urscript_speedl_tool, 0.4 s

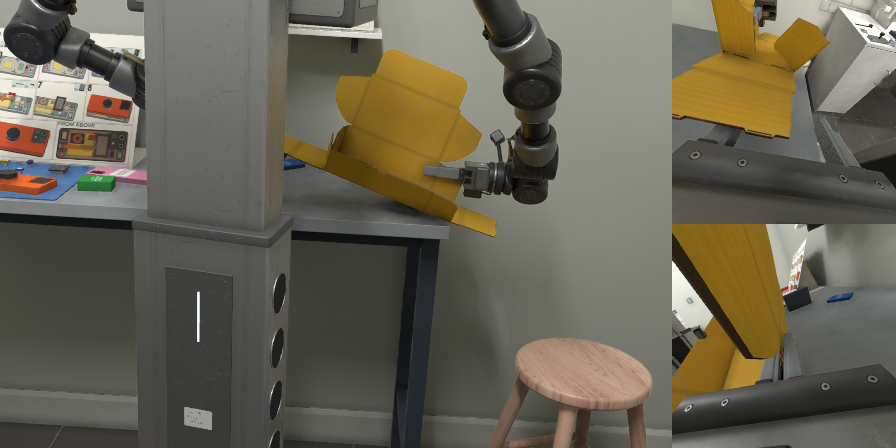R 215 427 1689, -99 -3 13, 13 14 98, 3. L -101 410 1624, 87 48 -15, -17 0 -99, 84. Base. Camera 495, 2 31 95, 100 -5 0

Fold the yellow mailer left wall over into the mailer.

speedl(in_tool([-0.030, 0.001, 0.027, -0.08, -0.42, -0.09]), a=5) # right
rq_move(255) # right
speedl(in_tool([0.045, 0.040, 0.094, 0.01, 0.04, 0.03]), a=5) # left
rq_move(45) # left
set_base([0.000, 0.000, 0.000])
